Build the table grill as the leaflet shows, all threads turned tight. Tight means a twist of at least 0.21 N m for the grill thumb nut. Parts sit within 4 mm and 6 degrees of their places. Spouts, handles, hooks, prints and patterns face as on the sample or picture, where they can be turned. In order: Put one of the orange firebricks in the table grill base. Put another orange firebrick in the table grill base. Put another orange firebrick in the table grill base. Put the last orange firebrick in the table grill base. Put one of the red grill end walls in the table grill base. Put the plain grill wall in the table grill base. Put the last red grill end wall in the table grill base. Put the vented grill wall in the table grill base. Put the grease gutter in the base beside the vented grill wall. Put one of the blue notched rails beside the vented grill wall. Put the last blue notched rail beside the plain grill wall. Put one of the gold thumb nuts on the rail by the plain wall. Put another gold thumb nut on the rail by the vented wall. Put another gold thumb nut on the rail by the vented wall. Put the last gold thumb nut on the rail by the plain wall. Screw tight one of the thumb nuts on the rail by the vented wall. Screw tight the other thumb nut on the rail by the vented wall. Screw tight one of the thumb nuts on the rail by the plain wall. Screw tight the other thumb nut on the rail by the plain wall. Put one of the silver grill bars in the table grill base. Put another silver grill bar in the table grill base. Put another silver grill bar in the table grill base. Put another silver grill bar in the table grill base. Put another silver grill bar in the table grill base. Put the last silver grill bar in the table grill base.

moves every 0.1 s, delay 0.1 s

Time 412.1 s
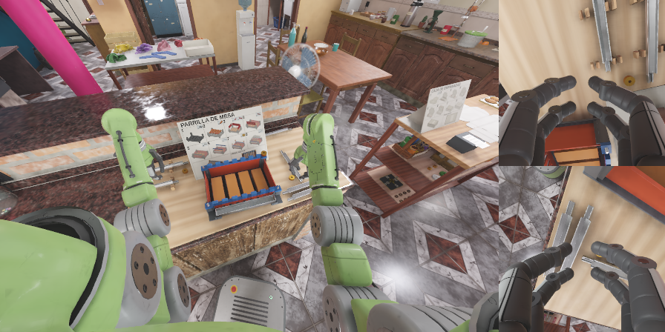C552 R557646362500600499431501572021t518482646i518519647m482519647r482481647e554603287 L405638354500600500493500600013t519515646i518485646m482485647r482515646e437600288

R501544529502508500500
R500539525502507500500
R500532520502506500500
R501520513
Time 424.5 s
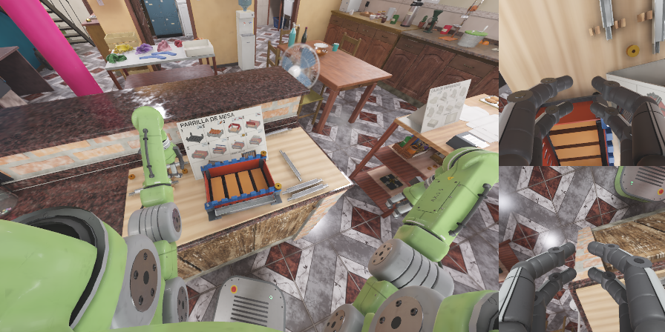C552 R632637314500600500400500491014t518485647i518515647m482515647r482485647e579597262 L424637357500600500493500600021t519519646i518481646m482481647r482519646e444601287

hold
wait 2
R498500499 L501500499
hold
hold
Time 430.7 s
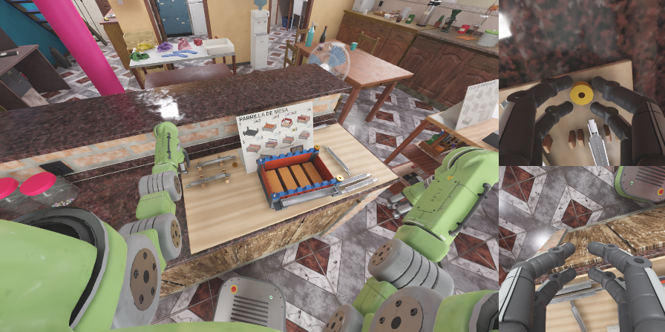C552 R632637313500600500400500491014t518485647i518515647m482515647r482485647e579597262 L412677390500600500492500600021t519519646i518481646m482481647r482519646e435607317

L500500499
hold
hold
Lt500498500i500502500m500503500r500498500
Lt500496500i500504500m500505500r500496500
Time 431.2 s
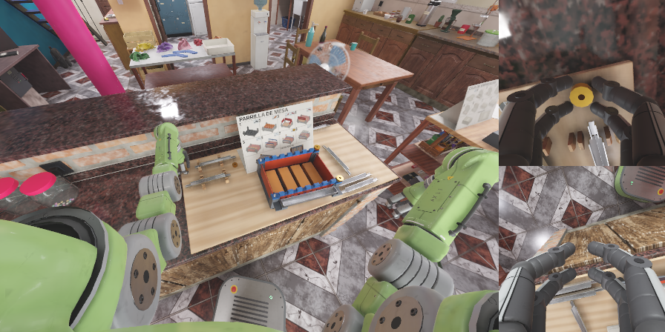C552 R632637313500600500400500491014t518485647i518515647m482515647r482485647e579597262 L412678390500600500492500600021t519519646i518481646m482481647r482519646e435607317

Lt500496500i500504500m500505500r500496500
Lt500496500i500504500m500505500r500495500
Lt500496500i500504500m500505500r500495500
Lt500496500i500504500m500505500r500495500
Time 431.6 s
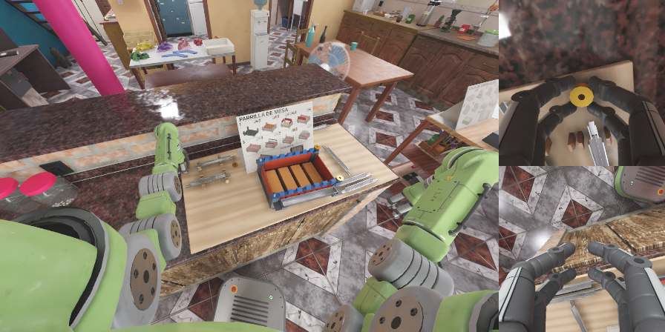C552 R632637313500600500400500491014t518485647i518515647m482515647r482485647e579597262 L412678390500600500492500600012t519514646i518486646m482487647r482514646e435607317

Lt500496500i500504500m500505500r500495500
Lt500496500i500504500m500506500r500495500
Lt500495500i500505500m500506499r500495500
Lt500495500i500505500r500495500
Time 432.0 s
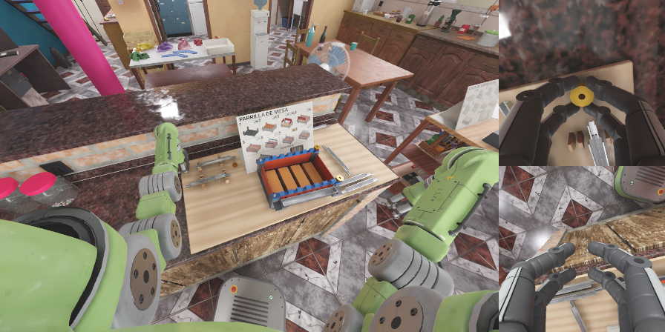C552 R632637313500600500400500491014t518485647i518515647m482515647r482485647e579597262 L412677390500600500492500600004t519510647i518490647m482491648r482509647e435607317

Lt500494500i500506500m500505499r500495500
Lt500496498i500505497m500507497r500494497
Lt500492496i500511495m500513495r500488495
Lt499491496i500513494m500515494r500486494
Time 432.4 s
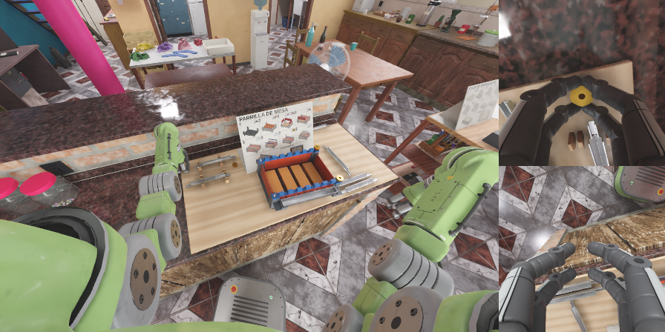C552 R632637313500600500400500491014t518485647i518515647m482515647r482485647e579597262 L412677390500600500492500600000t519507647i518492647m482493647r482507647e435607317

hold
hold
hold
L500490499
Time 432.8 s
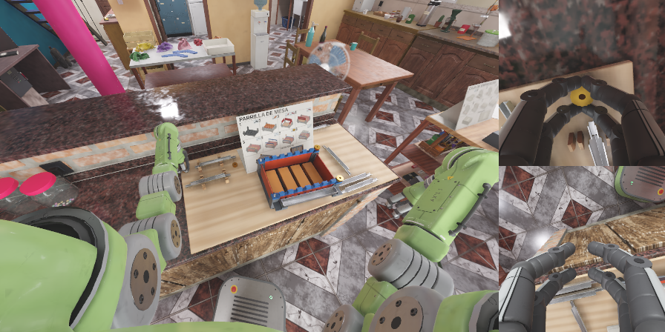C552 R632637313500600500400500491014t518485647i518515647m482515647r482485647e579597262 L412678390500600500492500600000t519505647i518493646m482495647r482506647e435607317

L501481498
L508474495500502500500
L517474490500505500500
L531475484500508500500
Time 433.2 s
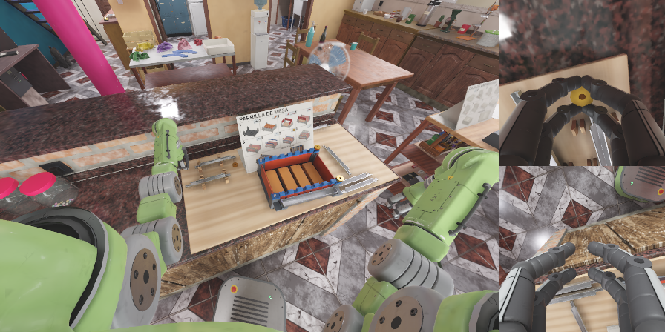C552 R632637313500600500400500491014t518485647i518515647m482515647r482485647e579597262 L414670389500600500494500600000t519505647i518493646m482495647r482506647e436606315

L542479479500510500500
L549483476499512500500
L550486476499513499500e523509478
L550487476499513499500e522508480
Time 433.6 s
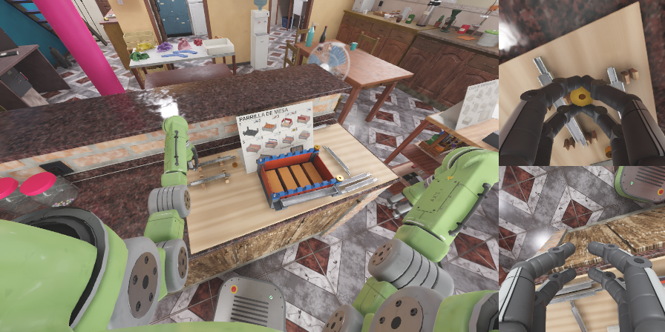C552 R632637313500600500400500491014t518485647i518515647m482515647r482485647e579597262 L431662381499600501509499600000t519505647i518493646m482495647r482506647e444610307

L550487476499512499500
L550486475499512500500
L550486475499513500500
L549485475499513499500
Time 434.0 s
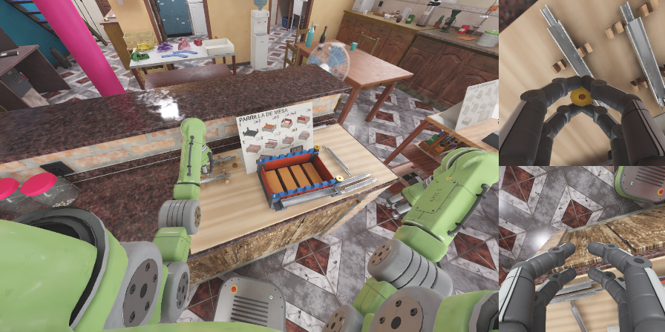C552 R632638314500600500400500491014t518485647i518515647m482515647r482485647e579597262 L449658373499600501524499597000t519505647i518493646m482495647r482506647e453613297

L549485475499513499500
L550485475499513499500
L549485476499512499500
L549484476499512499500
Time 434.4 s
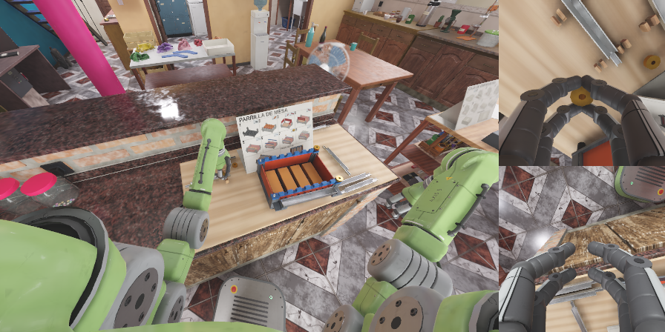C552 R632638314500600500400500491014t518485647i518515647m482515647r482485647e579597262 L472651362499600501543500590000t519505647i518493646m482495647r482506647e459611290

L549484475499513500500
L549485475499513500500
L549485475499513499500
L549486475500512499500
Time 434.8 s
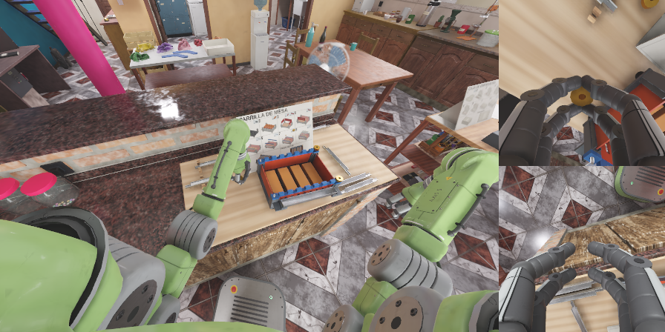C552 R632638314500600500400500491014t518485647i518515647m482515647r482485647e578597262 L493645352499600500559500581000t519505647i518493646m482495647r482506647e465607284

L549488475500512499500
L549490475499512499500
L547492475499512499500
L542496478500510499500
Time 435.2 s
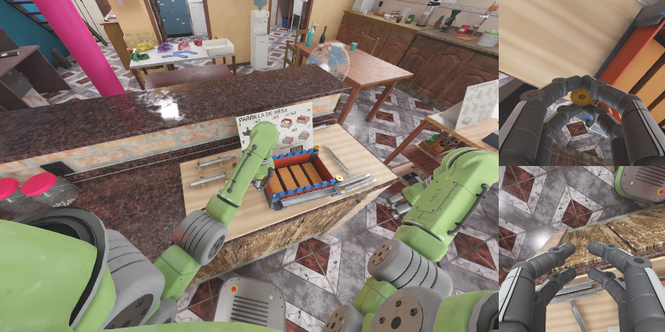C552 R632638314500600500400500491014t518485647i518515647m482515647r482485647e578597262 L514640342500600500572500569000t519505647i518493646m482495647r482506647e472602282

L534501482500508499500
L521503488500505500500
L510502494
hold
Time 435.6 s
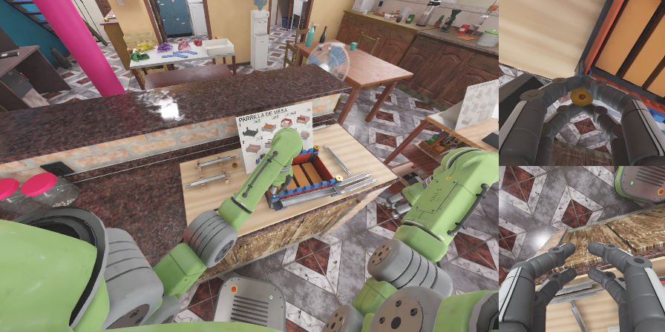C552 R632638314500600500400500491014t518485647i518515647m482515647r482485647e578597262 L526640336499600501579500562000t519505647i518493646m482495647r482506647e478602281

L499500499
L498499499500500499500
hold
L499500499
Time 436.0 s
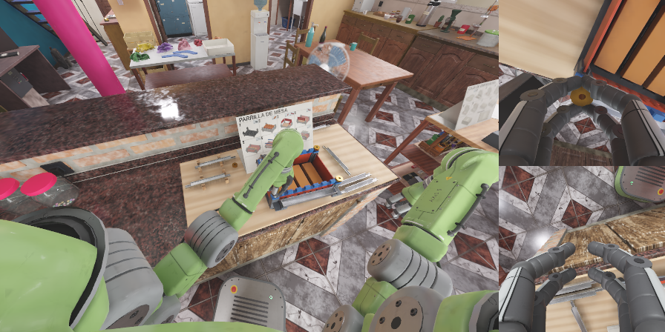C552 R632638314500600500400500491014t518485647i518515647m482515647r482485647e578597262 L527641336500600500579500562000t519505647i518493646m482495647r482506647e478602281

L498504498499501499500
L496508498499501498500
L496508498
L497507499500500499500
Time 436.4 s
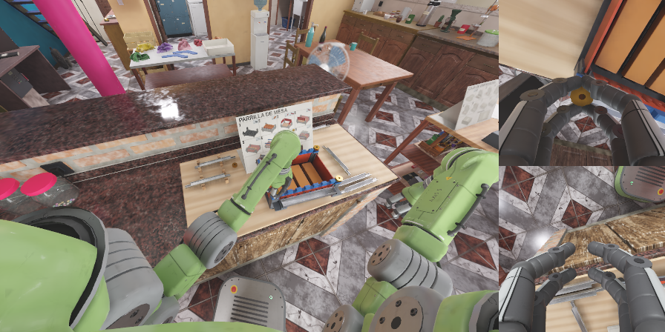C552 R632638314500600500400500491014t518485647i518515647m482515647r482485647e578597262 L526643336501600499579499561000t519505647i518493646m482495647r482506647e477603280

L498505499
L499505499
L499505499
L499504499
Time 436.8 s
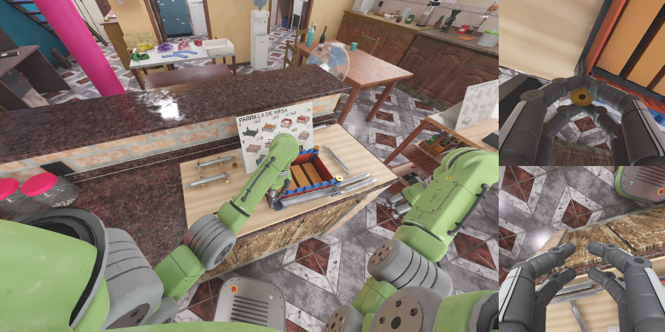C552 R632638314500600500400500491014t518485647i518515647m482515647r482485647e578597262 L526646336502600499579499561000t519505647i518493646m482495647r482506647e477605280

L499502499
L499500499500503500500
L499500499500516500500
L499500499500530500500
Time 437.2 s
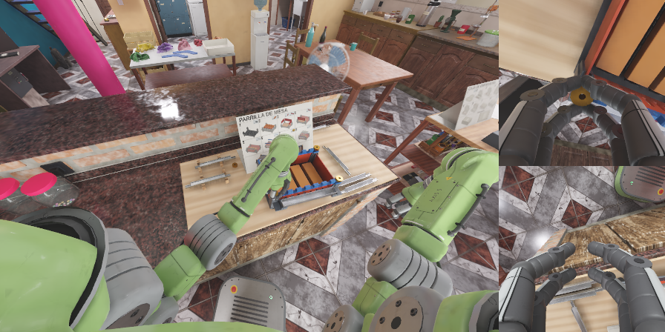C552 R632638314500600500400500491014t518485647i518515647m482515647r482485647e578597262 L526646336502600499582499558000t519505647i518493646m482496647r482506647e477606280

L499500499500538500500
L499500499500537500500
L499500499500524500500
hold
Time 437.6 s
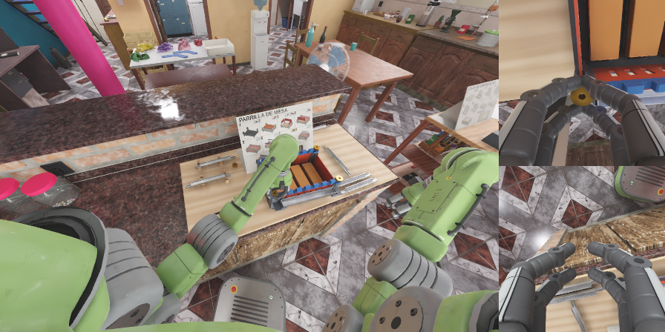C552 R632638314500600500400500491014t518485647i518515647m482515647r482485647e578597262 L526646336501600499599499511000t519505647i518493647m482496647r482506647e478608281

hold
hold
Lt499495497i500510496m500508495r500491495
Lt499501499i500503498m500500498r500498498
Lt499508500i500495500m500492500r500506500
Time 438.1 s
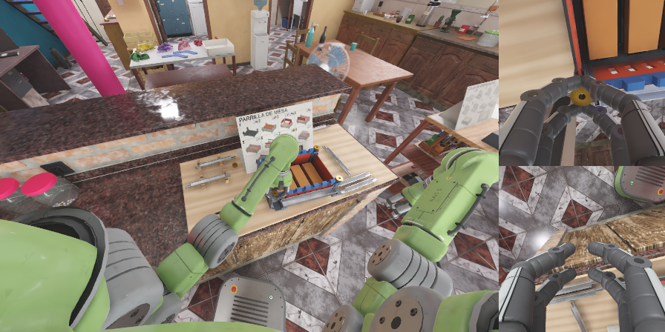C552 R632638314500600500400500491014t518485647i518515647m482515647r482485647e578597262 L526646336501600499600499508000t519505646i518493647m482496647r482506647e478609281

Lt499509500i500492500m500490500r500509500
Lt499509500i500492500m500489500r500510500
Lt499507500i500493500m500491500r500508500
Lt500502500i500497500m500496500r500503500
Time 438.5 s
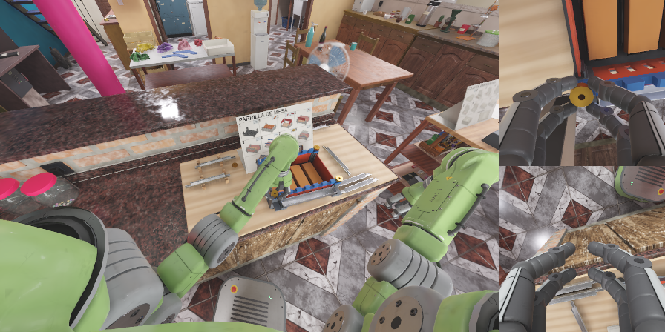C552 R632638314500600500400500491014t518485647i518515647m482515647r482485647e578597262 L526647336501600498600499508011t518514646i518487646m482487646r482513646e478609281

Li500500501m500500501r500499500
L498495499t500498500i500501500
L498488499i500501500m500502500r500499500
L497481500
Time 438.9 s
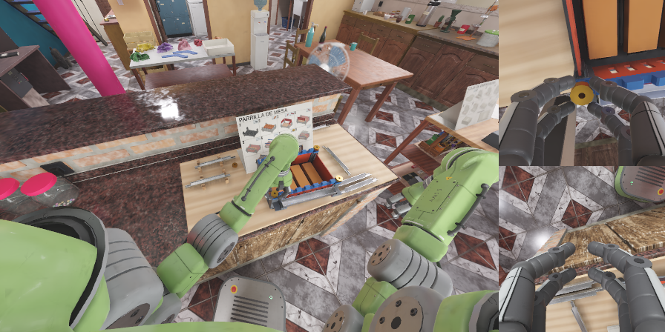C552 R632638314500600500400500491014t518485647i518515647m482515647r482485647e578597262 L526645336501600498600499508015t518515646i518484647m482484647r482515646e478608281

L496478501
L493481503500497500500
L490488505500490500500
L487494507500482500500
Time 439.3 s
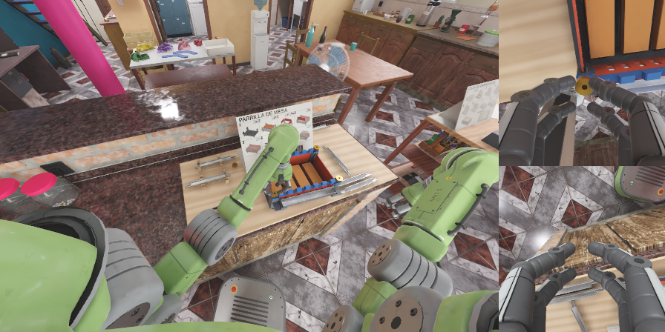C552 R632638314500600500400500491014t518485647i518515647m482515647r482485647e578597262 L524638337501600498599499511014t518515646i518485647m482485646r482515646e478602282

L483496510501475500500
L481497511501471500500
L480500511501469500500
Re501499501 L480501511502468500500e494505503
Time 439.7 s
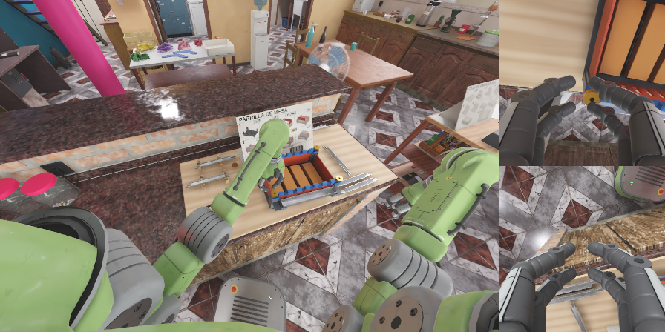C552 R632638314500600500400500491014t518485647i518515647m482515647r482485647e578597262 L518636341501600500589499546014t518515646i518485647m482485646r482515646e475599282

L480502511502468500500e495506503
L481503511501469500500e495504503
L481503511501469500500
L481504511501469500500
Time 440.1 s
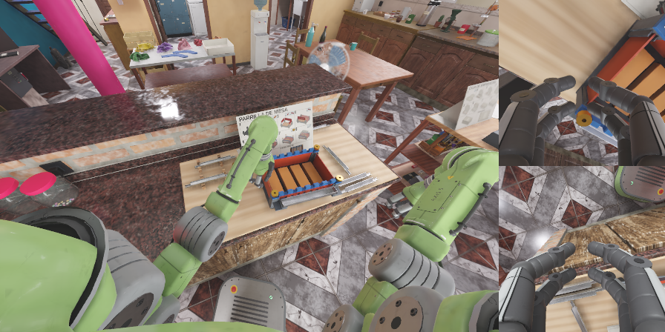C552 R632637314500600500400500491014t518485647i518515647m482515647r482485647e578596262 L511636346501600502563498578014t518515646i518485647m482485646r482515646e472600283

L481505511502468499500
L481505511502468499500
L481505511502469499500
L481506511502469499500
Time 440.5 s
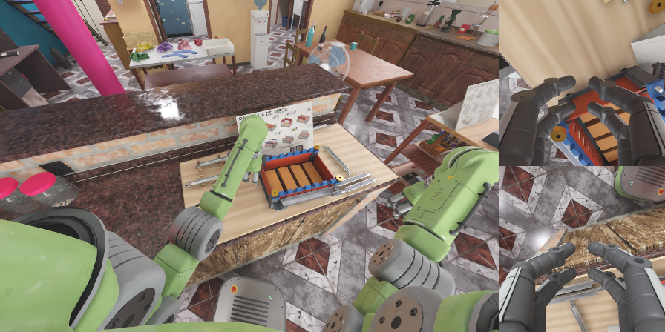C552 R632637314500600500400500491014t518485647i518515647m482515647r482485647e578596262 L503639352500600504516496599014t518515646i518485647m482485646r482515646e470600283

L481507511502469498500
L481506511502469498500
L481506511501469498500
L482506511501469498500
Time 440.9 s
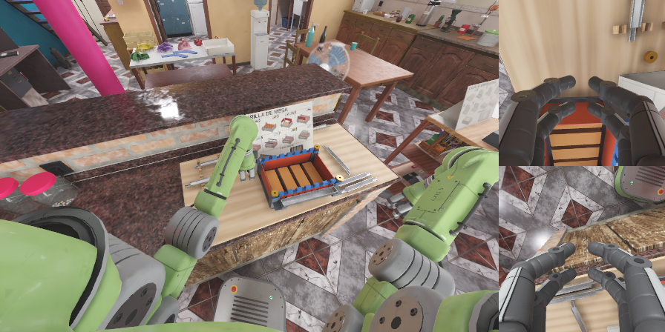C552 R632637314500600500400500491014t518485647i518515647m482515647r482485647e578596262 L495642357500600507471494595014t518515646i518485647m482485646r482515646e467601284

L482506511502469498500
L482506511502469498500
L483506510502469497500
L483505511502469497500
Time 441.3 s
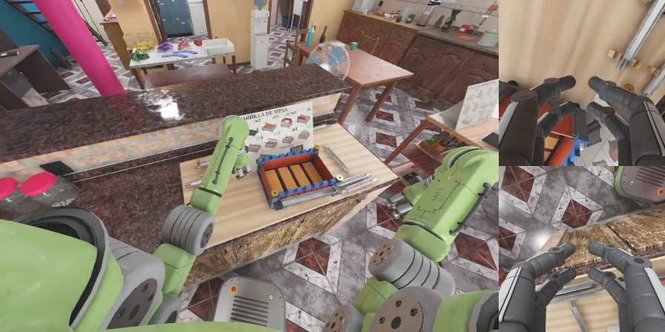C552 R632637314500600500400500491014t518485647i518515647m482515647r482485647e578596262 L488645362500600508431494573014t518515646i518485647m482485646r482515646e465600285

L484504511502470497500
L485504511502469497500
L485503512502469497500
L486503512502469497500
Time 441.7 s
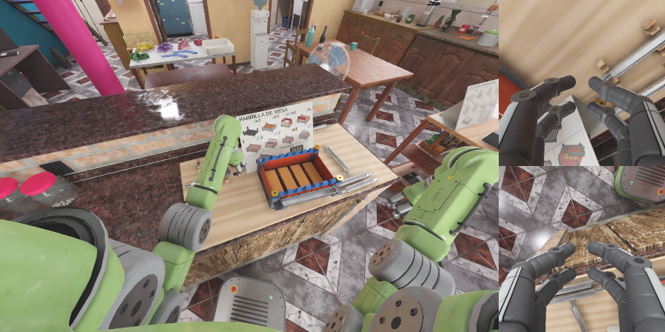C552 R632637314500600500400500491014t518485647i518515647m482515647r482485647e578596262 L482647367500599511406496535014t518515646i518485647m482485646r482515646e463600287

L487502512502470496500
L488501512502469496500
L489500512501469496500
L491498513502470496500
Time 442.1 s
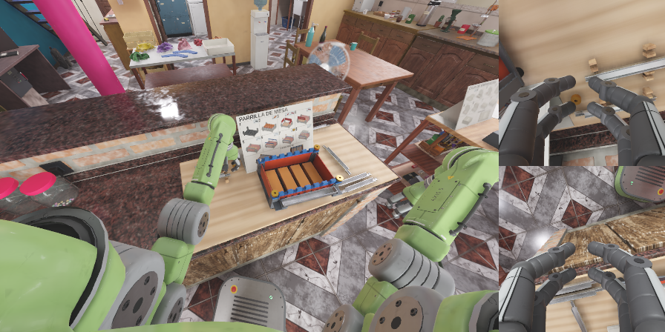C552 R632637314500600500400500491014t518485647i518515647m482515647r482485647e578596262 L478648372500599513400500496014t518515646i518485647m482485646r482515646e462599289

L492498513502470496500
L493497513502469496500
L495495514502469496500
L496492514502470496500
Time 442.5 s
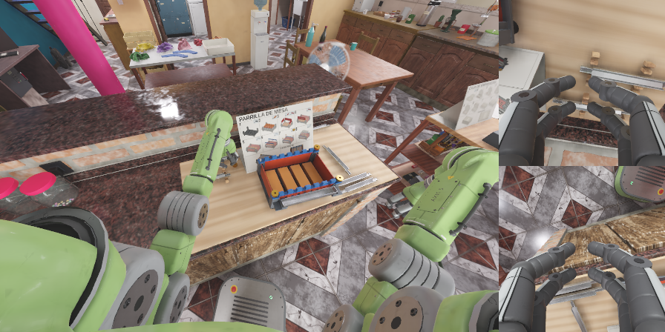C552 R632637314500600500400500491014t518485647i518515647m482515647r482485647e578596262 L474647379499599515414507449014t518515646i518485647m482485646r482515646e461596293

L499491514502470495500
L501490515501469495500
L503490516501469495500
L505492517502470495500
